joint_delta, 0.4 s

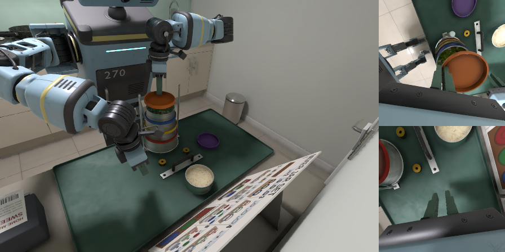R joints 122 32 -112 82 -70 64 -37, 574 -153 98, 3 24 -97, 99 -15 0, 18. L joints 129 19 -88 110 109 -91 -28, 375 22 240, 0 0 -100, 87 -49 0, 4. Torso joints 453. Base. Camera 953 -313 572, -60 53 -59, 61 79 9

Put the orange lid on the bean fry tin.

R501500500500500500500500 L494507497515492506507496 B500500500
